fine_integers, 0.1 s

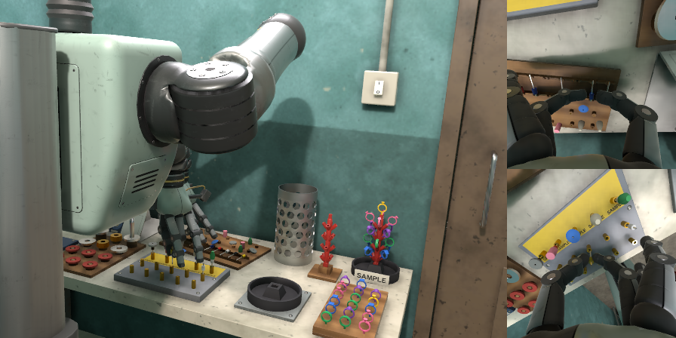R 354 1 74, -5 -8 -100, -50 -86 9, 2, tips 0 -12 146, 23 78 145, 0 8 147, -23 78 146. L 537 96 32, -1 -5 -100, 18 98 -5, 12, tips 0 16 128, 23 -102 129, 0 -14 131, -23 -102 129. Base. Camera -531 -540 500, 91 36 -22, 38 -92 5
35414,96,7367,29478,-7882,-393,213,0,-1169,14563,2303,7810,14495,0,814,14669,-2303,7786,14550,53740,9610,3175,-2808,-31183,782,1204,0,1553,12844,2303,-10244,12913,0,-1421,13069,-2303,-10238,12939,0,0,0

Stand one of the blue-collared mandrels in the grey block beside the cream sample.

35518,146,6900,29480,-7883,-386,0,0,-249,14218,2303,7819,14488,0,-675,13970,-2303,7779,14556,53743,9607,3170,-2809,-31182,778,1204,0,1541,12852,2303,-10195,12974,0,-1487,13071,-2303,-10232,12945,-6,-11,0
